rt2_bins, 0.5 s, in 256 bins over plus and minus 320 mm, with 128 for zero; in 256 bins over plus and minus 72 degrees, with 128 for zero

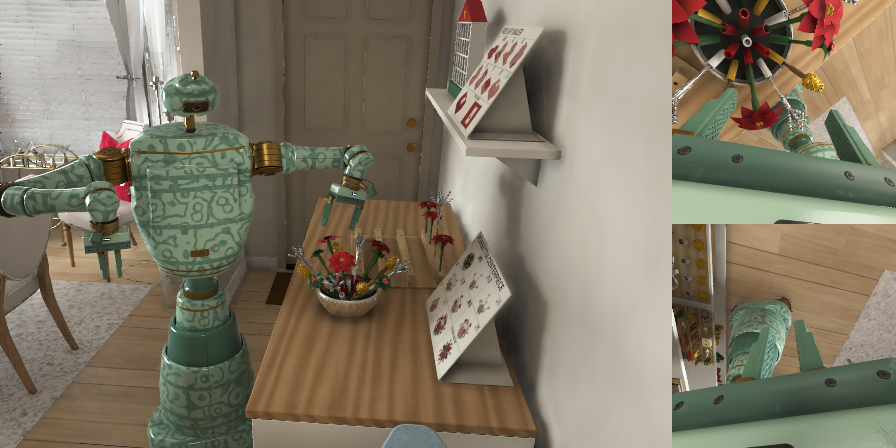R 393 -241 1046, 0 1 -100, 7 -100 -1, 25. L 320 414 1100, 7 -31 -95, 28 -91 32, 100. Base. Camera 1822 -70 1691, -89 28 -35, 29 96 2

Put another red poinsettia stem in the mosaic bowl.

0 128 128 128 128 128 128 198 120 181 121 121 150 183 22 128 128 128
